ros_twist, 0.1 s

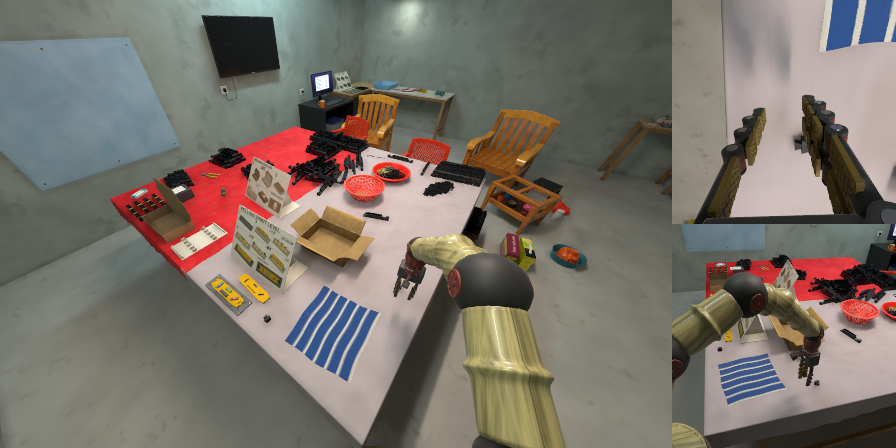R 645 261 122, -1 0 -100, -5 100 0, 42. Base. Camera 57 234 974, 64 39 -66, 52 -85 0

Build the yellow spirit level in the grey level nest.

twist: {linear: {x: -0.002, y: 0.004, z: 0.000}, angular: {x: 0.00, y: 0.00, z: 0.00}}
gripper: {position: 0.042}
cmd_vel: {linear: {x: 0.016, y: -0.015}, angular: {z: -0.03}}
